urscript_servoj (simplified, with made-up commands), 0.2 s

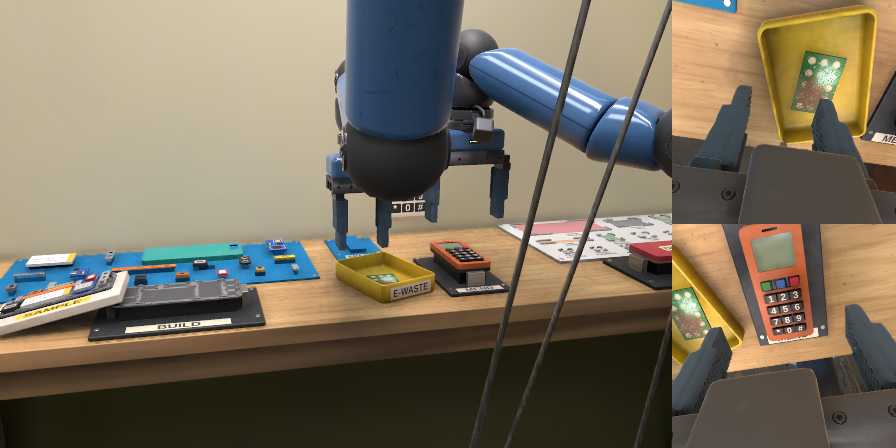R joints -12 -3 116 0 -113 33, 399 -148 106, 0 0 -100, -35 -94 0, 94. L joints -30 11 93 0 -105 9, 448 5 76, 0 0 -100, -35 -94 0, 51. Torso joints 801. Base. Camera -291 524 340, 81 -52 -26, -54 -84 -1
right: servoj([-0.2119, -0.0505, 2.0276, -0.0024, -1.9739, 0.5716])
right: rq_move(0)
left: servoj([-0.5202, 0.1976, 1.6303, 0.0000, -1.8262, 0.1610])
left: rq_move(117)
set_torso([0.801])
set_base([0.000, 0.000, 0.0000])

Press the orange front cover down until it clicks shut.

right: servoj([-0.2208, -0.0611, 2.0388, -0.0018, -1.9778, 0.5802])
left: servoj([-0.5199, 0.1981, 1.6294, 0.0002, -1.8259, 0.1607])
set_base([0.000, 0.000, 0.0001])
